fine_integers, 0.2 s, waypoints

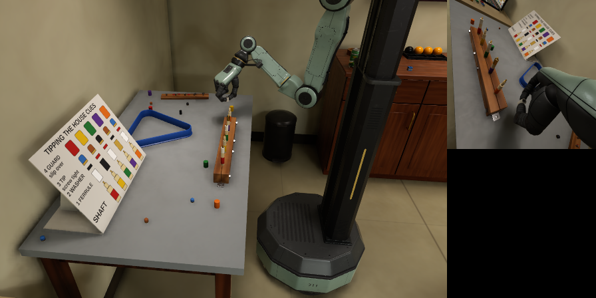R 481 -41 120, 3 1 -100, 74 67 3, 1, tips 22 41 128, 25 68 130, 8 54 75, -13 51 67. Base. Camera 345 1323 767, 9 -83 -55, -99 -11 1
48062,-4128,11985,12597,28514,327,114,2215,4075,12822,2451,6795,13025,846,5403,7531,-1347,5130,6701,0,0,0

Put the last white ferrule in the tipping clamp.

46934,-41,13620,12586,28596,479,0,2250,4486,12626,2523,6470,12878,846,5363,7603,-1345,5133,6693,-1,-1,1
